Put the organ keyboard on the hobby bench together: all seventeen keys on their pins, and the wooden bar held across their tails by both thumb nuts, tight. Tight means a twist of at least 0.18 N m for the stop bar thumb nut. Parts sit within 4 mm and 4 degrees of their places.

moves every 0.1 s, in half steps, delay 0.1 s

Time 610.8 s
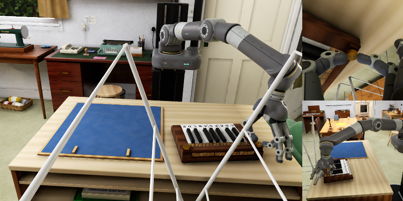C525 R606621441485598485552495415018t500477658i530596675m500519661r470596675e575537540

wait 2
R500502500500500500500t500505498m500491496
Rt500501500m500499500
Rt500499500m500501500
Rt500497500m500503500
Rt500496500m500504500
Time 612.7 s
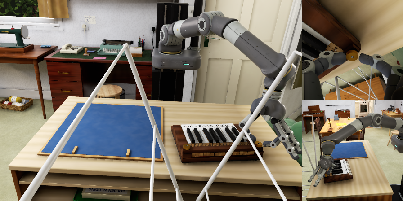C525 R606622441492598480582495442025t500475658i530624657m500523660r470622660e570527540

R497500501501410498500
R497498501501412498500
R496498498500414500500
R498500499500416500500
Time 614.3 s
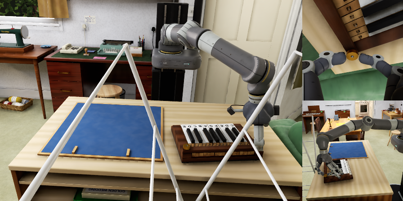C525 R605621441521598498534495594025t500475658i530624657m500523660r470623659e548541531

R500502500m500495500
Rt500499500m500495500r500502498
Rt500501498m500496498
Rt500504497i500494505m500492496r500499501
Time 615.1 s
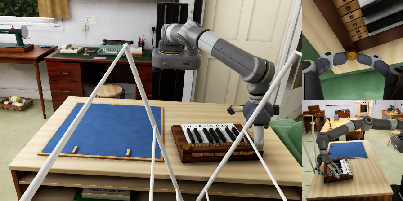C525 R605622441521598497534495594018t500477658i530616664m500519660r470615665e548541531

R500502500500506500500i500492505r500492505
R502502501500516500500i500492505r500495503
R501502503500534500500i500492505m500485492r500496502
R503502503500556500500i500492505r500494503e491454509
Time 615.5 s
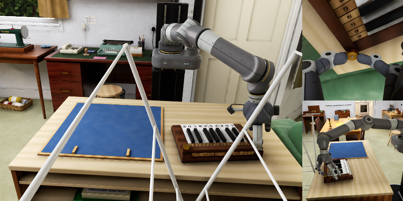C525 R605621441521598495543495590018t500478658i530607670m500519660r470607671e547539531

R503502503501570498500t500509495i500492505r500494503e511440516
R503504503501576498500i500494503r500494503e533440519
R504504502502580501500r500494503e548450526
R504502502502582501500
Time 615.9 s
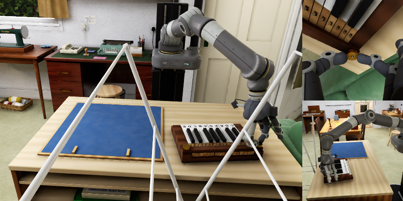C525 R606622441516598485583495555018t500478658i530598675m500519660r470600674e549527534

R504502502500582500500i500498501r500496502
R502502501500584500500
R502502501500590500500
R502502501502592501500
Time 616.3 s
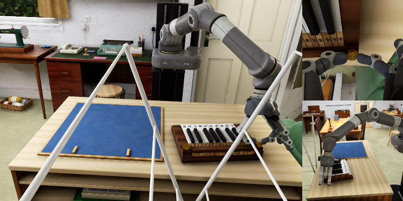C525 R606622441504598479600494494018t500478658i530596676m500519660r470596676e559522538

R503502499502592501500
R503502499499590502500
R503502499499588502500
R503502499500572500500
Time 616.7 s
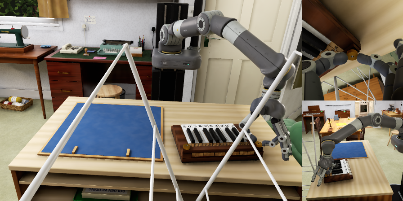C525 R606622441489598482572495431018t500478658i530596676m500519660r470596676e570528540

R502502501500546500500
R502502501500522500500
R502502501500508500500
hold
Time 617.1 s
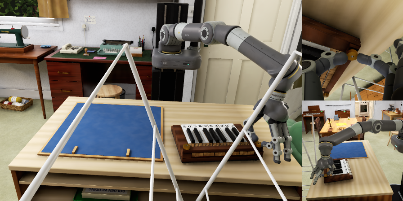C525 R606622441484598486547495412018t500478658i530596676m500519660r470596676e575539539

hold
Rt500506497i500499500m500489495r500499500
Rt500502499i500499500m500497499r500499500
R500502500t500499500i500501500m500501500r500501500
Rt500497500i500501500m500502500r500501500
Rt500496500m500503500
Rm500503500
Rt500499500
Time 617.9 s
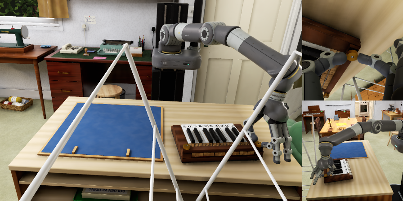C525 R606622441484598486547495412022t500476658i530596676m500521660r470596676e575540539

Ri500514492r500514492
Ri500521487m500501500r500517490
Ri500520487r500516490
R500498500500496500500i500515489r500516489
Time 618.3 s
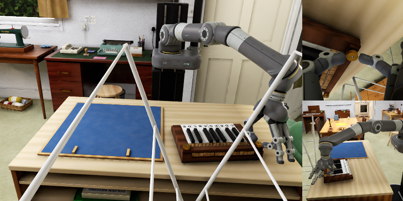C525 R606622441484598486547495412025t500474658i530611668m500523660r470609669e575540539

R499498502500486500500i500510492r500513490
R499498502500472500500
R499500502500446500500r500503497
R497500501500422500500i500502498r500505496
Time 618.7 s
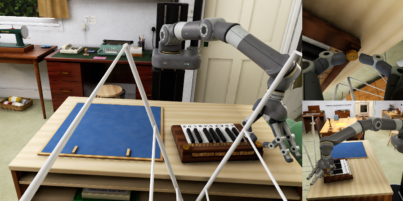C525 R606622441487598484562495421025t500474658i530623658m500523660r470621661e574535540

R497498503500412500500
R497498501498410499500r500503497
R497500501500410500500
R497500501500410500500
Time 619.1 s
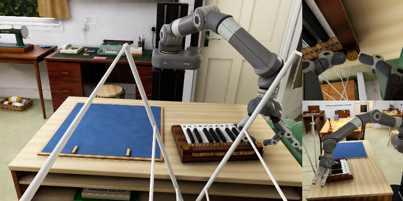C525 R606622441500598478597495478025t500474658i530624657m500523660r470624657e565523540

R498500499501414498500
R496498498501418498500
R496500498501418498500
R498502499500420500500e453542477
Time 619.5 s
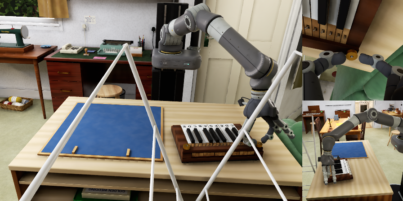C525 R606622441513598483590495543025t500474658i530625657m500523660r470624657e555523537

R498502499500422500500e457558474
R496500498500426500500e471564476
R499500497500434500500e492562483
R499500497500452500500
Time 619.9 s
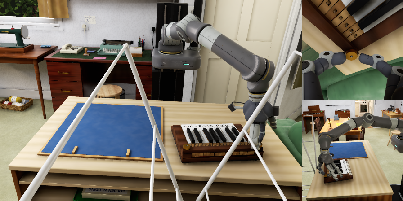C525 R606622441520598493551495586025t500474658i530625657m500523660r470624657e546534532

R500502500500470500500
hold
R500500500500498500500
hold
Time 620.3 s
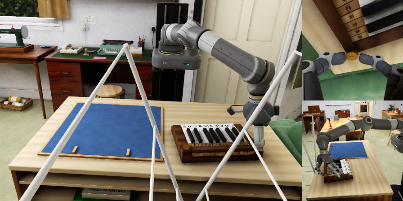C525 R606622441521598497534495594025t500474658i530625657m500523660r470624657e548540531

hold
Rt500505500m500495500
hold
Rm500495500
R499500502500502500500t500499500m500499500
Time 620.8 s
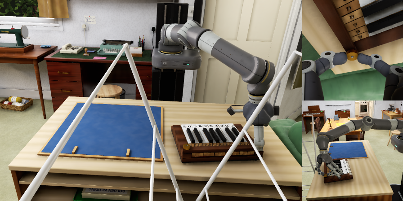C525 R605622441521598497534495594019t500477658i530625657m500520660r470624657e548540531

R499500502500512500500t500502498i500498502m500495497r500498502
R500500500500524500500i500495505r500495505
R502500501500546500500i500494505m500495498r500493506
R502500501500564500500t500503499i500494505r500495504e499450513
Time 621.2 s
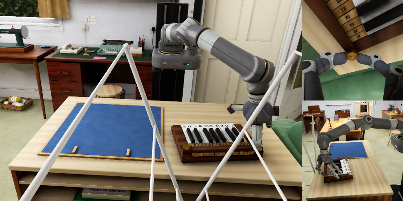C525 R605622441520598495547495588018t500477658i530622659m500519659r470622660e547538531

R501500503501572498500m500495499r500497502e520438518
R503502503500578500500t500504498i500494504m500494498r500496503e542440523
R502502501500580500500t500505498i500494504m500494498r500494504e549454524
R502500501500582500500i500494504m500493498r500493505
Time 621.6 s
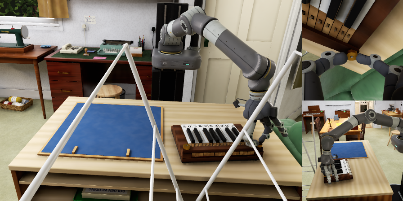C525 R606622441514598484587495549017t500477658i530615665m500517659r470616664e550526535

R502500501500584500500t500506498i500494504m500492497r500494504
R502502501500586500500t500506497i500494504m500491496r500494504
R502502501500590500500t500507497i500494504m500490495r500494503
R503502499500592500500i500495503m500489495r500495503
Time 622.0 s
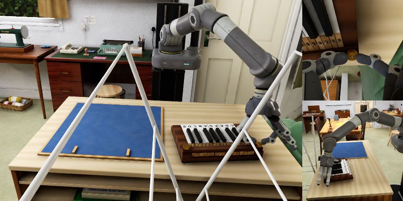C525 R606622441502598479599494485017t500478658i530608669m500518660r470608669e561522539

R503502499502590501500t500508496i500495503m500488494r500495503
R501502498502588501500i500495502m500487494r500495503
R501502498499582502500i500495502m500486493r500495503
R500502500499558502500t500509496i500495502r500495502
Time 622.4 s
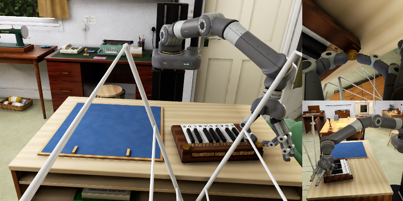C525 R606622441488598483566495425016t500478658i530601673m500518660r470602673e572530540

R500502500500534500500t500509495i500496502m500485492r500495502
R500502500500516500500
Ri500497502r500498501
hold
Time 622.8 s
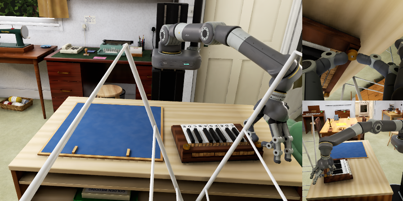C525 R606622441484598486547495412016t500479658i530597675m500518660r470597675e576540539

hold
Rt500506497m500489495
Rt500502499m500497499
Rt500499500i500501499m500501500
Rt500497500m500502500
Rt500496500m500504500
Rt500496500
Rt500498500i500502499m500503500r500502499
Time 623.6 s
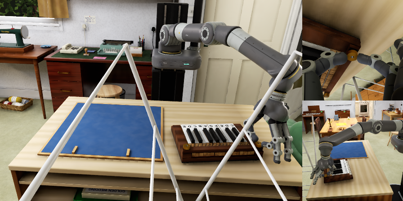C525 R606622441484598486547495412020t500476658i530596675m500520660r470596676e576540539

Ri500513493r500515492
Ri500517491r500520488
Ri500520487r500519488
R500498500500496500500i500516489r500514490
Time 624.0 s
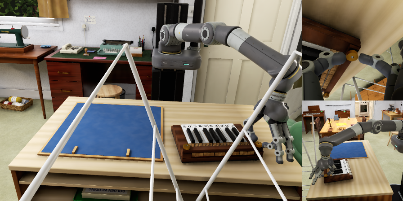C525 R606622441484598486547495412025t500474658i530607670m500523660r470608669e576540539

R499498502500486500500t500501500i500511491r500510492
R497498501500472500500i500506495
R497500501500446500500r500504497
R499500502500422500500
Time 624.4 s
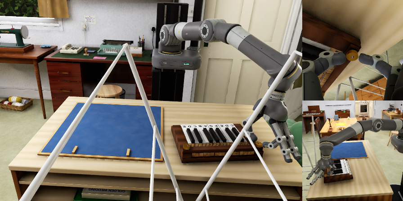C525 R606622441486598484557495418025t500475658i530621660m500523660r470623659e575535540

R499498502501412498500i500505496
R497498501501410498500
R497500501500410500500i500503497
R497500501500410500500
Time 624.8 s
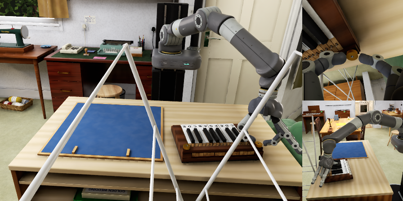C525 R606622441498598479595495469024t500475658i530624658m500523660r470625657e566524540

R497500501501414498500
R496500498501416498500
R496500498501418498500e454526480
R498500499500420500500e450542475
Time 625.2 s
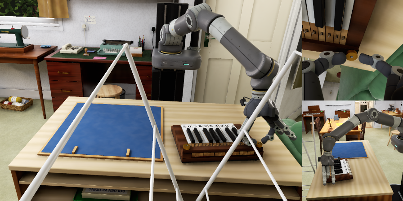C525 R606622441512598483593495536024t500475658i530625657m500523660r470625657e555523537

R498500499500424500500e456554476
R496500498501426498500e473564477
R499500497501434498500e494562484
R499502497500452500500
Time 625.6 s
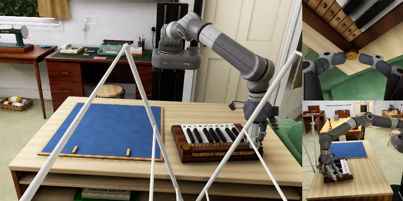C525 R606621442520598493556495582024t500475658i530625656m500523660r470625657e546534532

R500502500500470500500
hold
R500500500500498500500
hold
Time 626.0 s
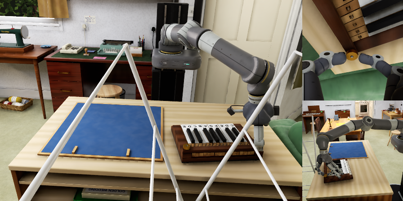C525 R605622441522598498534494594024t500475658i530625656m500523660r470625657e548541531

hold
Rt500505500m500495500
hold
Rm500495500
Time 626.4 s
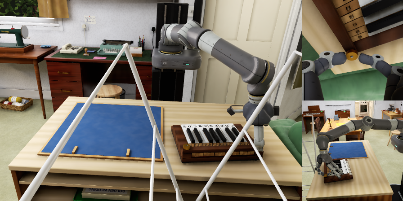C525 R606622441522598498534494594023t500476658i530625656m500522660r470625657e549541531

R499500502499502502500t500499500m500495500
R499500502499512502500t500501499i500499501m500497499e487494499
R500502500500524500500t500502498i500495504m500495497r500497502
R500502500500546500500t500505498i500493506r500496503e488464508
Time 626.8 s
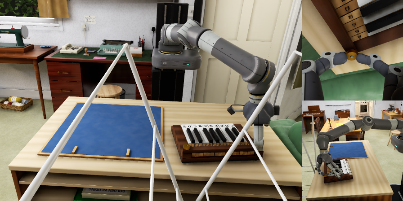C525 R605622441521598497538495593017t500477659i530625657m500517661r470625657e547540531

R501500503500564500500i500493506m500495498r500495504e501442513
R503500503500574500500i500494505r500494505e520436520
R503502503500578500500r500494505e541440525
R502502501500580500500
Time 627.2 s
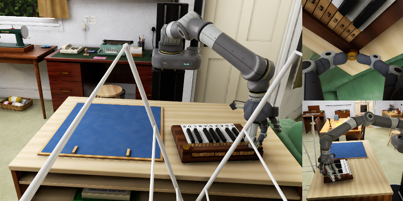C525 R606622441517598488574495567017t500478658i530617663m500518660r470619662e548530534

R502502501500582500500e543470521
R502502501500584500500i500498501r500498501
R502502501500586500500
R502502501500590500500
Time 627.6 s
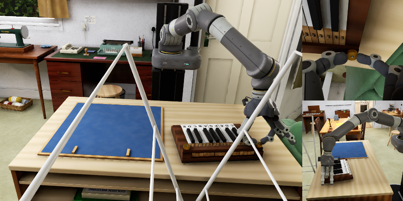C525 R606622441507598480599495511017t500478658i530615665m500518660r470615665e558522538

R502502501500592500500
R503502499499590502500
R503502499499588502500
R503502499500582500500
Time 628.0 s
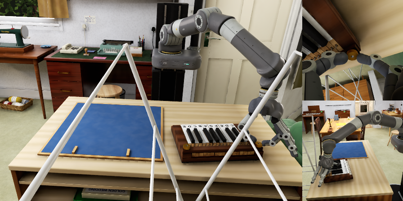C525 R606622441493598480583494444017t500478658i530614666m500519661r470613665e569527540

R503502499500560500500
R502502501500534500500i500499501m500492496r500499501
R502502501500514500500t500504498i500498502r500498502
Ri500496503m500491496r500496503
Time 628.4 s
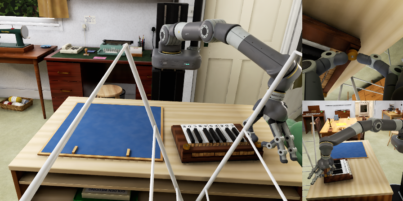C525 R606622441485598485549494413017t500478658i530614666m500519661r470613666e575537540

hold
Rt500505498i500496502m500489495r500496503
Rt500506497i500496502m500489494r500495503
Ri500495503m500488494
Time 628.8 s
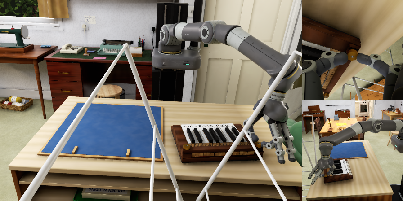C525 R606622441485598485547494412017t500478658i530608669m500518661r470609669e575538539

Rt500507497i500495503m500487494
Rt500506497m500488494r500497501
Rt500502499i500500499m500495498r500499500
Rt500499500i500503498m500501500r500502499
Rt500498500m500502500
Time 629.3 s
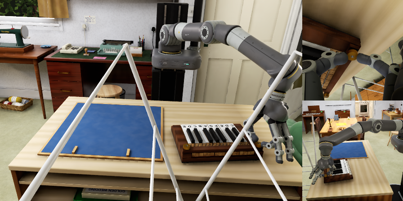C525 R606622441485598485547494412017t500478658i530604671m500519661r470604671e575538539

Rt500496500m500504500
R500500500
Rt500498500i500503499m500503500r500502499
Ri500510494r500510494
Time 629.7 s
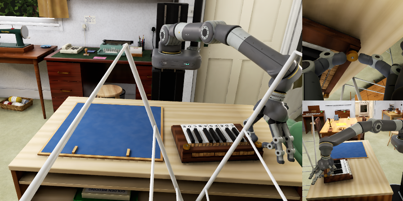C525 R606622441485598486548494412024t500475658i530607670m500522661r470607670e576538540

Ri500513491r500513491
Ri500512491r500511491
Ri500508493r500505495
R500498500500490500500i500505496r500505496
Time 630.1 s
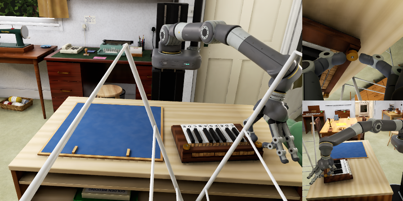C525 R606622441485598486548494412025t500475658i530621660m500523661r470618663e575538540

R500500500500478500500i500502498
R497500501500454500500i500505496r500505496
R497498501500428500500r500505496
R498498504500414500500i500502498
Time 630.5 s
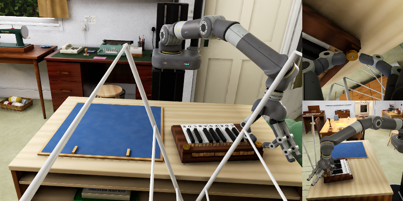C525 R606622441489598482569495428025t500475658i530624658m500523661r470621660e573533540

R498498504500410500500r500503497
R497500501500410500500r500503497
R498500499500410500500
R498500499501412498500r500504496
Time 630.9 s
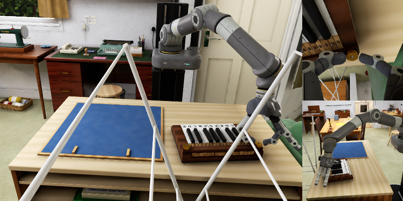C525 R606622441502598479599495489025t500475658i530624657m500523661r470622660e564522540

R496498498501416498500
R496500500500418500500
R498502499500420500500e453538477
R500502500500422500500e452552474
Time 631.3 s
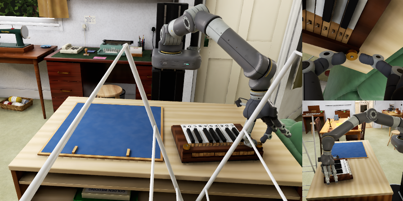C525 R606622442515598485585495552025t500475658i530624657m500523661r470622659e554524537

R495500496501426498500e467562476
R496498498501430498500e485564480
R498500499500446500500
R500502500500464500500e511536494
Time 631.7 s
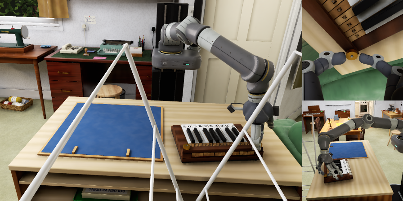C525 R605622441521598495545495589025t500475658i530624657m500523661r470622659e546536532

R502500501500482500500
hold
hold
hold
Rt500503500m500496500r500503497
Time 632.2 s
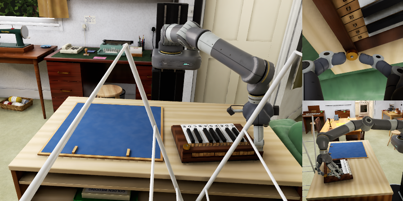C525 R605622441521598498534495594025t500475658i530624657m500523661r470622659e548541531

Rt500505500m500494500
R500502500
Rt500499500m500494500
Rt500499500m500498499
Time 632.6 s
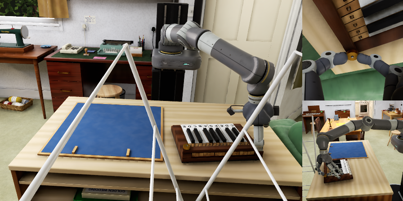C525 R605622441521598498534495594018t500478658i530624657m500519661r470621660e548541531

R500506500t500502498i500498502m500495497r500502498
Ri500495504r500500499
R500504500t500503499m500495498r500500499
R500504500500508500500m500494498r500501499
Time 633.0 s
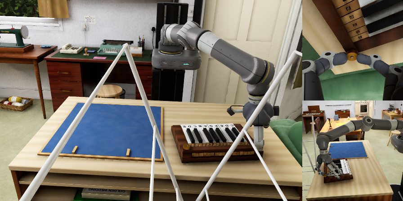C525 R605622441521598498534495594018t500477657i530621660m500518660r470618662e548541531

R500504500500520500500i500497503
R502504501500542500500r500503497
R502504501502560501500
R501504503500568500500i500501499
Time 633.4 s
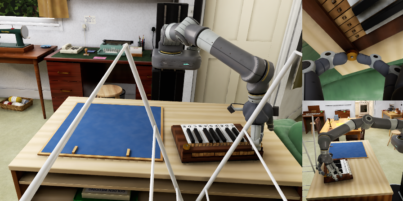C525 R606622441520598493555495583018t500477657i530618663m500518660r470616665e545538531

R502504501500572500500
R502504501500574500500
R502504501500572500500e512478508
R502504501500572500500
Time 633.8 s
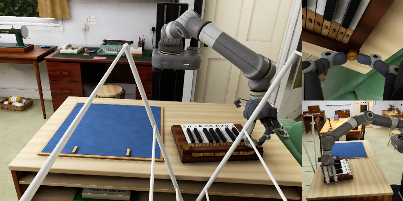C525 R606622441513598483590495542018t500477657i530617664m500518660r470614666e545530533

R502504501500572500500
R502504501500572500500
R502504501500572500500
R503504499500572500500
